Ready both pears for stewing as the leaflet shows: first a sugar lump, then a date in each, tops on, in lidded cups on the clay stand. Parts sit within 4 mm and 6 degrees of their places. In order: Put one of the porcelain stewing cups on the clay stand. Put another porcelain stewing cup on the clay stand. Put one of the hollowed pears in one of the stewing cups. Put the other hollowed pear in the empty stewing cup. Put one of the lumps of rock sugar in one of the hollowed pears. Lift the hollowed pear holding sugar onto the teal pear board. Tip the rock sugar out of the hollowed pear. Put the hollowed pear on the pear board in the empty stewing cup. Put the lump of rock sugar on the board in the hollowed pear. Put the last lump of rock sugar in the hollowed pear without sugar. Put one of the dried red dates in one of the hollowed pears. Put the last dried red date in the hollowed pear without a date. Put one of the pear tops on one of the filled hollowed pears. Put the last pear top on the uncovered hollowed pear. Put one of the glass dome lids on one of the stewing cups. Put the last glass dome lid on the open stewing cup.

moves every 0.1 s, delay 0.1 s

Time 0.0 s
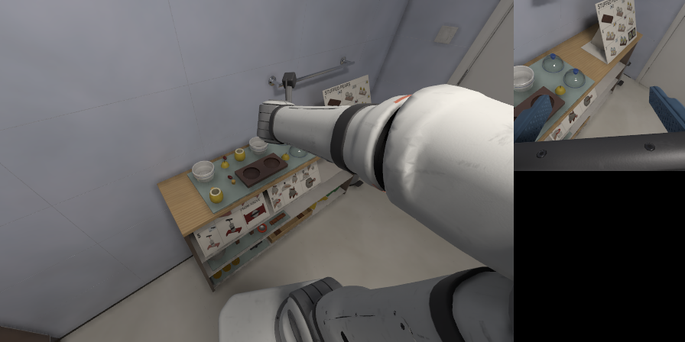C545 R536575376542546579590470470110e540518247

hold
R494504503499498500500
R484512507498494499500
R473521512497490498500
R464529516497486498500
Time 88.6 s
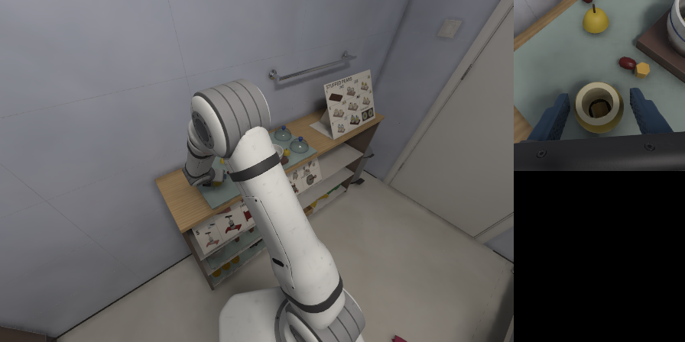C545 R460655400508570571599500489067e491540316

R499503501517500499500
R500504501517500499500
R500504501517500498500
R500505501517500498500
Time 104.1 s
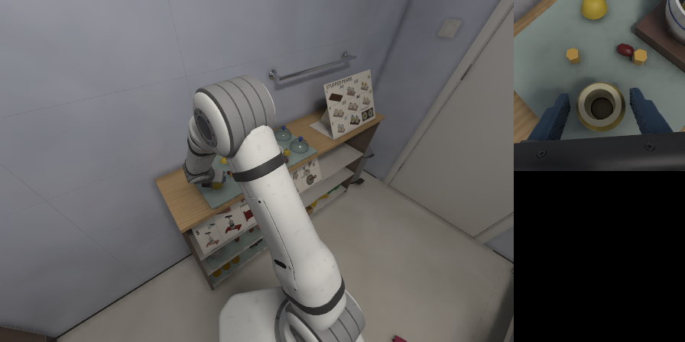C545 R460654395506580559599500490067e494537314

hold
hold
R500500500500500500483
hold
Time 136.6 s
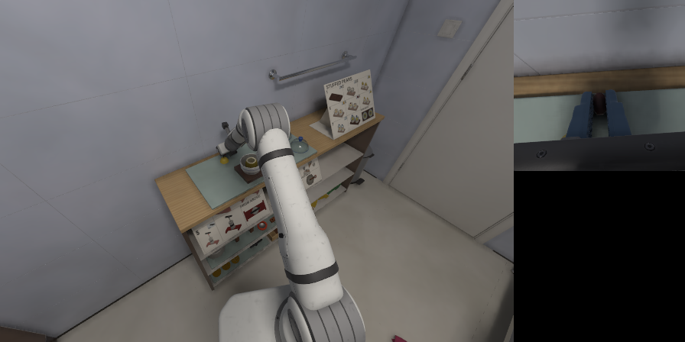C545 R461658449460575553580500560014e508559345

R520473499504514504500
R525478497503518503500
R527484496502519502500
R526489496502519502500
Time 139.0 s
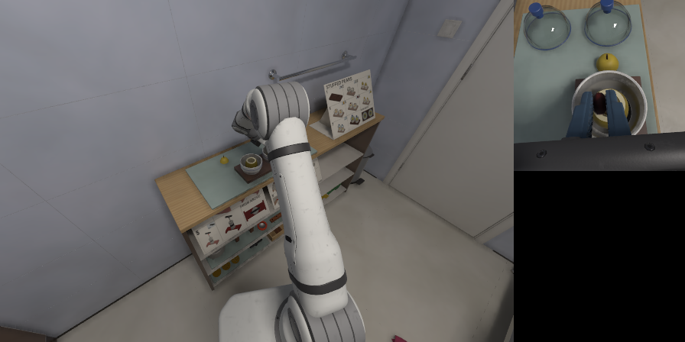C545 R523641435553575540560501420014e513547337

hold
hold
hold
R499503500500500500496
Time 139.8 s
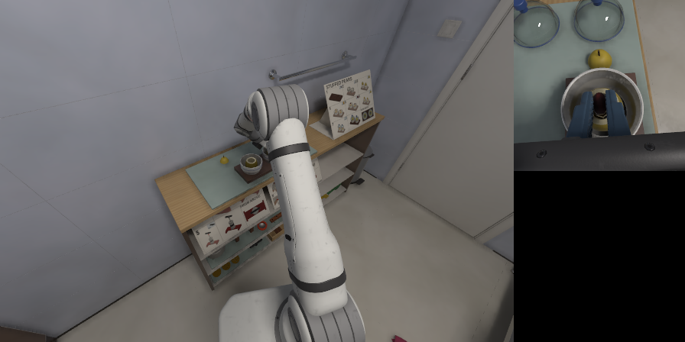C545 R524644435553575539559500419018e513548338

R500502499500500500512
hold
R500499500
hold
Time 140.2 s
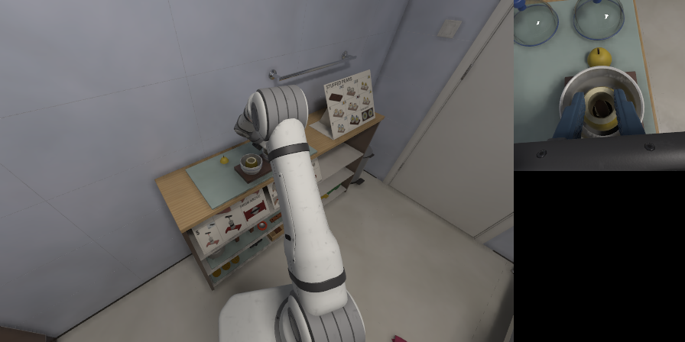C545 R524645435553575539559500419034e513549338

hold
hold
R501500500500500500525
hold
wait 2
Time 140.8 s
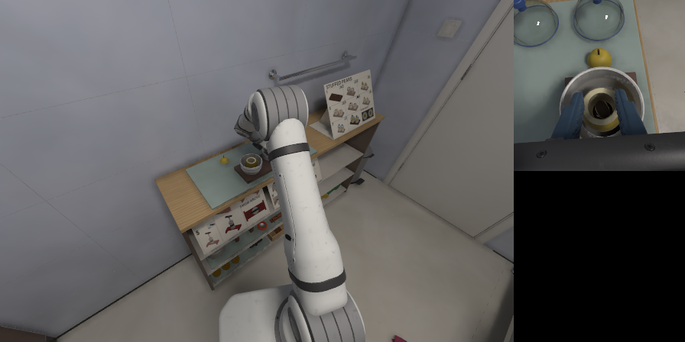C545 R524645435553575539559500419042e513549338

hold
hold
R500500500500499500500
R500501499499496501500
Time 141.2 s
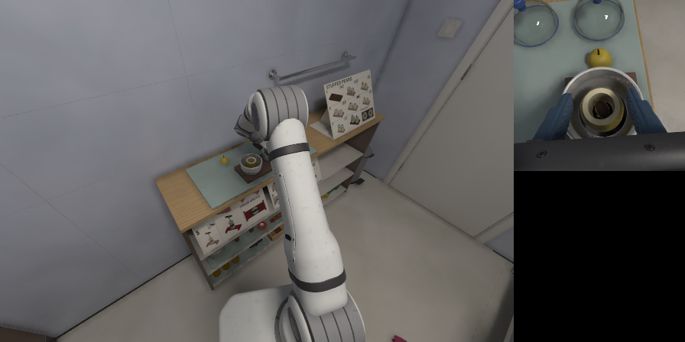C545 R524645435553575539559500419059e513549338

R500502499499493501500
R500503500499490501500
R500502501499490502500
R500501500499492502500
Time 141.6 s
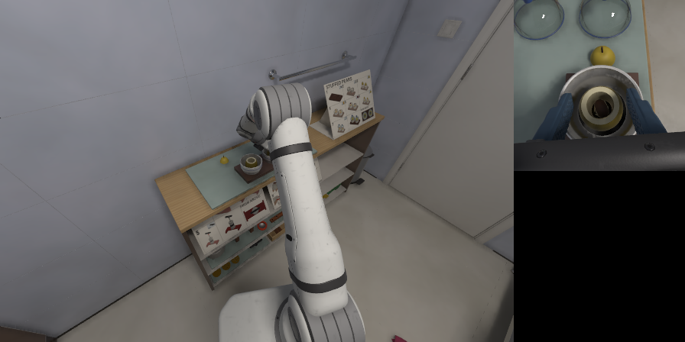C545 R524646435547577544568500427059e515547337

R500501500499494501500
R500502500499494501500
R500502500499494501500
R500501500500495501500
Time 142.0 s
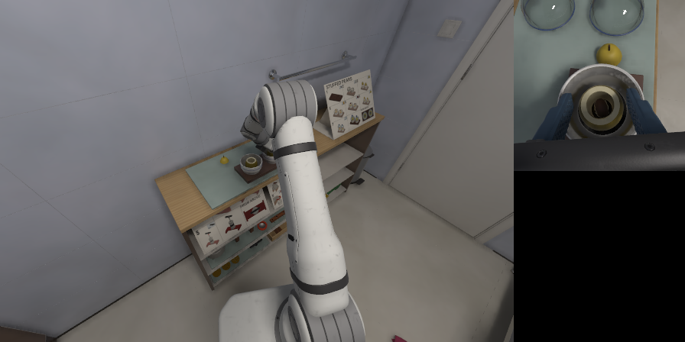C545 R524647435542578546574500433059e516546336

R499503500500496500500
R500506500499497500500
R500507500
hold
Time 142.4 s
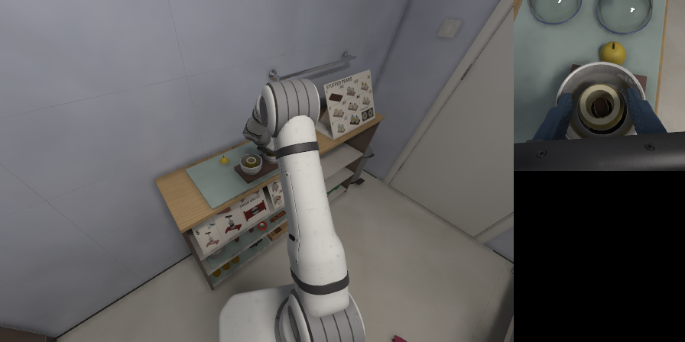C545 R524648435538579548578500438059e517545336

hold
R500499500500500500490
hold
hold
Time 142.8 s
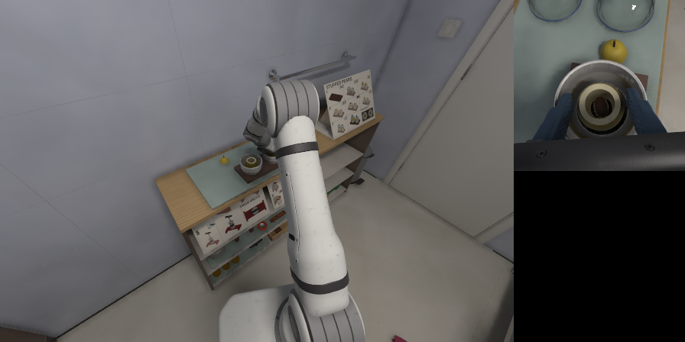C545 R524649435538579548579500438055e517546336

hold
hold
R500499500
R500497500
R500497499501506500500
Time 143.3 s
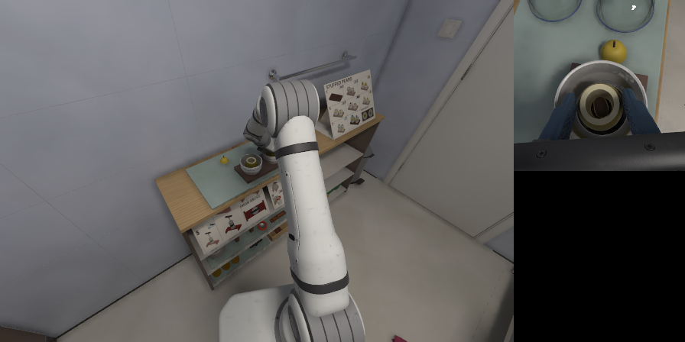C545 R524649435538579548579500438051e517546336

R500498499501513500500
R500500499500516500500
R500500499500516500500
R501500499500516500500
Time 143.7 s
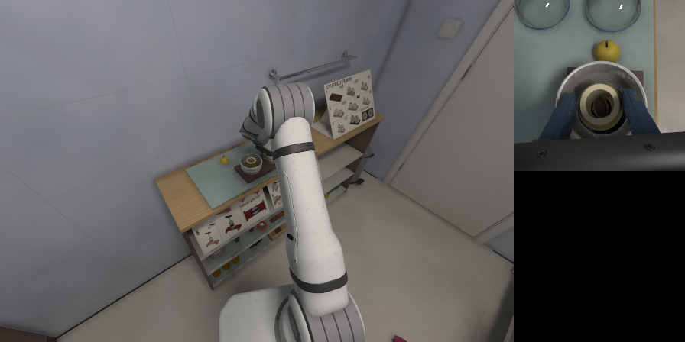C545 R524649435545579542568500427051e515548338

R500500499500515500500
R500501499500510500500
R500501499500504500509
hold
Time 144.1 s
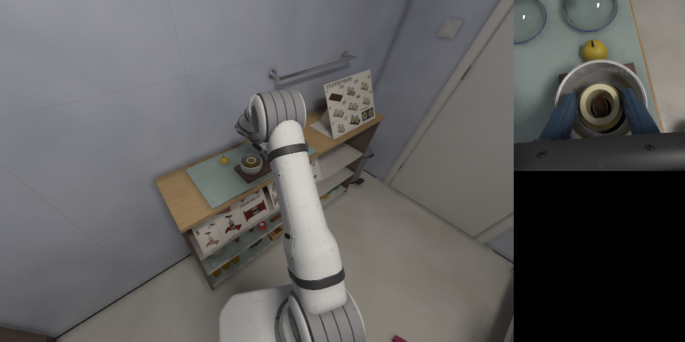C545 R524649435553579532551500414051e513552341

hold
hold
hold
hold
R500489500
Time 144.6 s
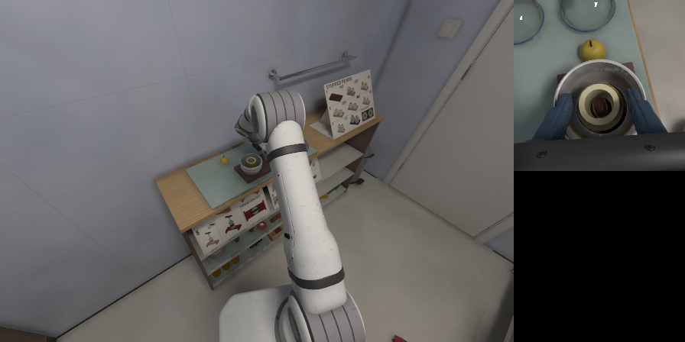C545 R524649435553579532551500414060e513552341

R498479500500499500500
R487474498500495500497
R474477496500491500500
R465485495500487499500
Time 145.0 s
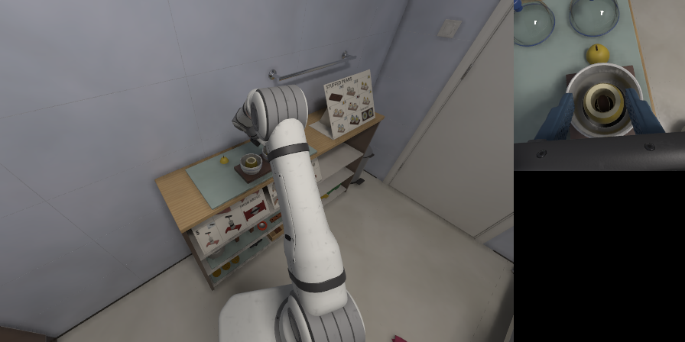C545 R520641434551579534556500417057e512549338

R463494495500484499500
R463500495500483500500
R465502495501482500500
R467502495501482500500
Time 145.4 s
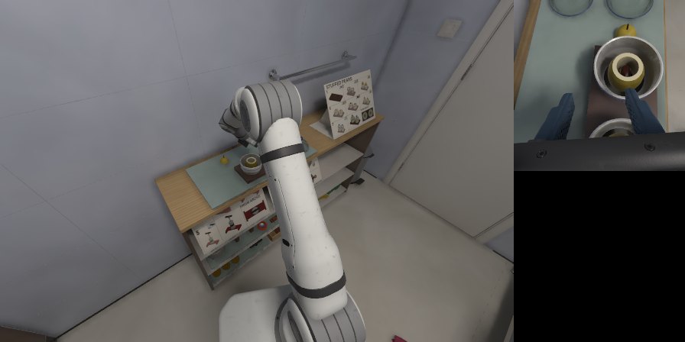C545 R504638432542578546574500432057e508545332

R468502496500483500500
R469502496500483500500
R469502496500482500500
R468503495500482500500
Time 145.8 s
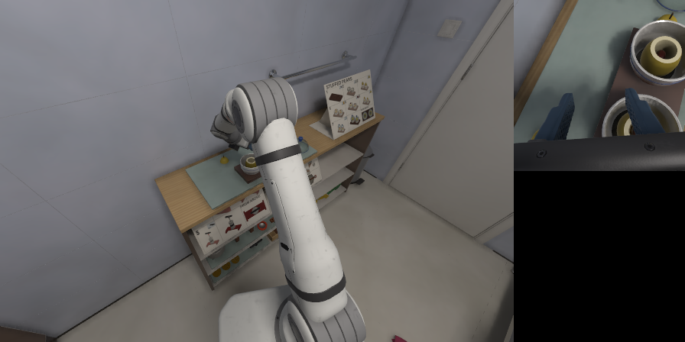C545 R489639431527578557590500457057e504542328

R468505495501483500500
R467507494501483501500
R466509494500482501500
R466515494500483500500
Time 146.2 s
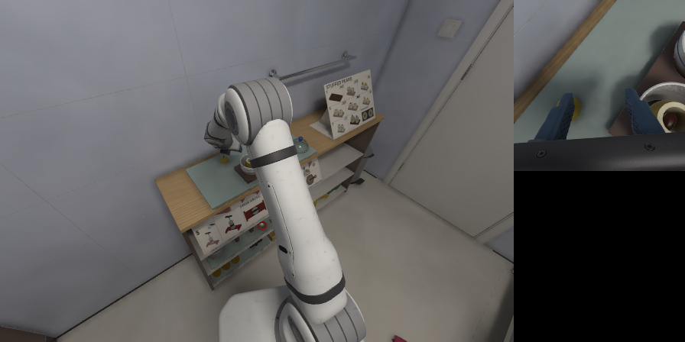C545 R474642428511577562598500482057e502542326

R467521494500484500500
R477522496500488500500
R489519498501492501500
R496512499
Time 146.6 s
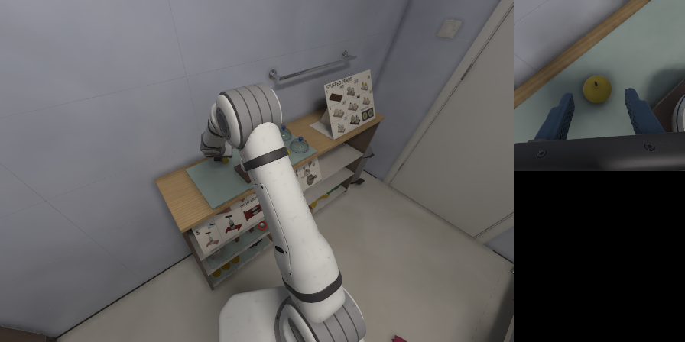C545 R464651427500577564600500500057e498545328

hold
hold
hold
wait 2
R500505505
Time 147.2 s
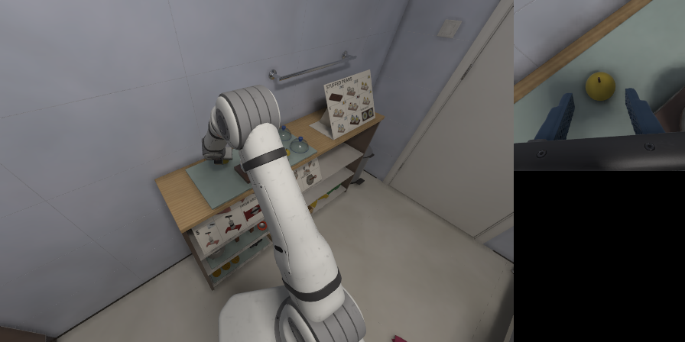C545 R464652427499577564600500501057e498546329

R500512511
R500518515
R500518516
R501515513
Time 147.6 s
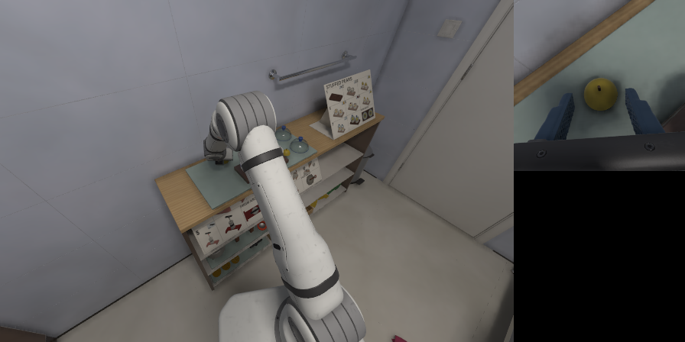C545 R464659432499577564600500501057e496552334

R500511509
R500504505
R500501501
hold
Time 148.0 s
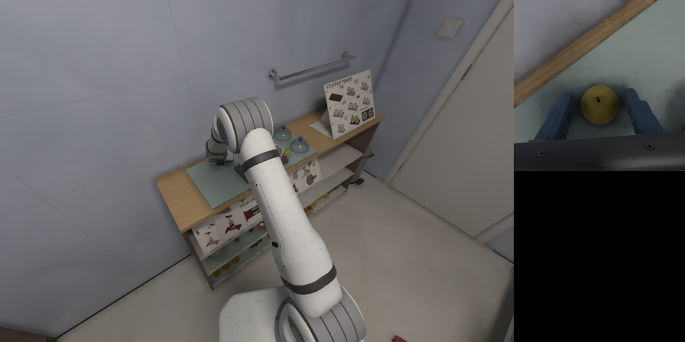C545 R464662435499577564600500501057e496555337

R500500499500499500482
R500500500
hold
hold
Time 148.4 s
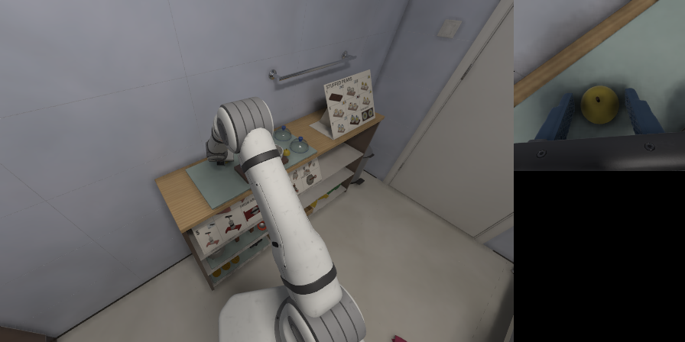C545 R464662435499577564600500502047e496555337

hold
hold
hold
hold
R500488500
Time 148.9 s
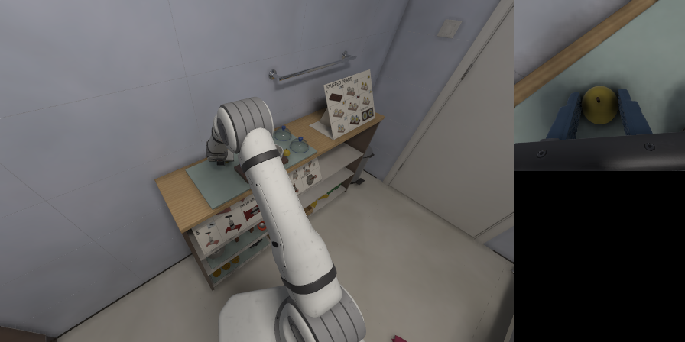C545 R464662435499577564600500502041e496555337

R501475499500501500500
R505462497500502500500
R510455495500503500500
R520457490500505500500
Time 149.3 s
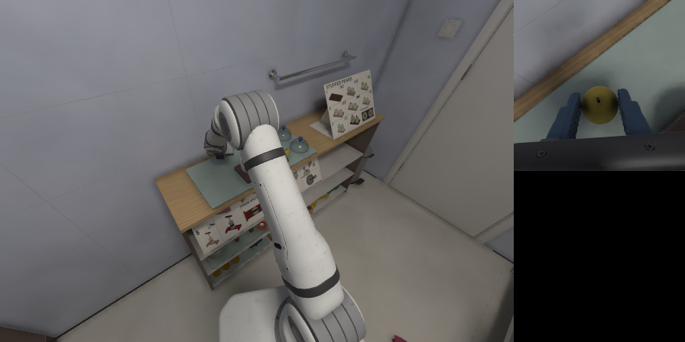C545 R465650434500577564600500500041e498549333

R531465485500506500500
R540481481499506500500
R545496478499506500500
R546506478500505499500
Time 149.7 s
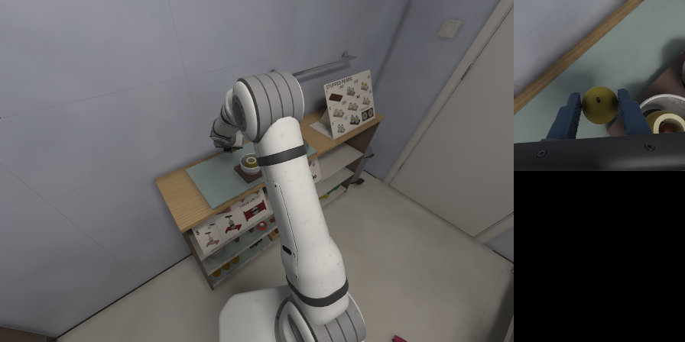C545 R482638426506577563600501490041e508536322

R544508478500504499500
R534507483500503500500
R523505488500502500500
R511503494
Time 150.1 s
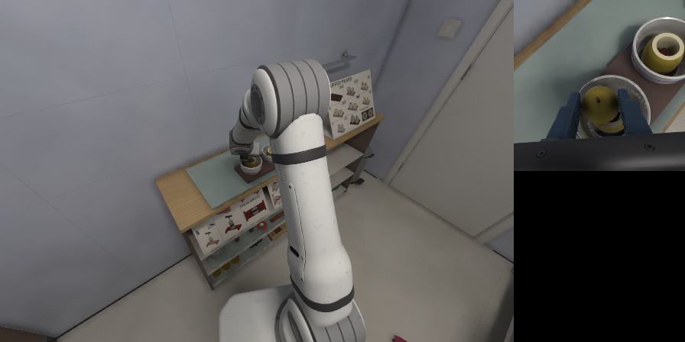C545 R497641418508577564599501486041e514532318

R504501498
hold
R500500500
R500501500
R500504500499501500500
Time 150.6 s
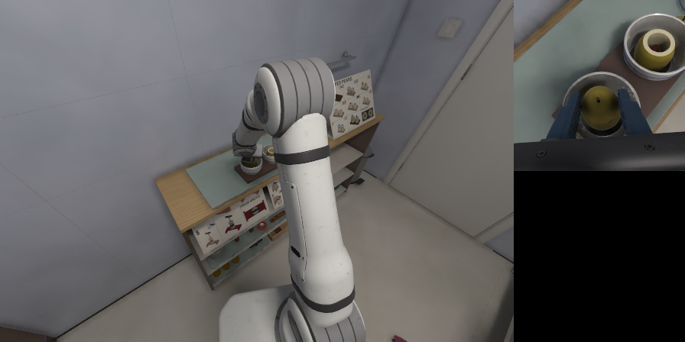C545 R498642418509577563599500486041e515532318

R501507500
R501509500499500501500
R500508499499500501510
R500504499500500500500
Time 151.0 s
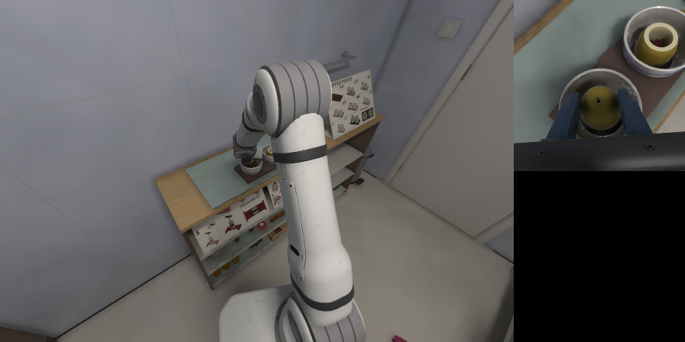C545 R498645418509578562599501485041e514533320

hold
R500500500
hold
hold
hold
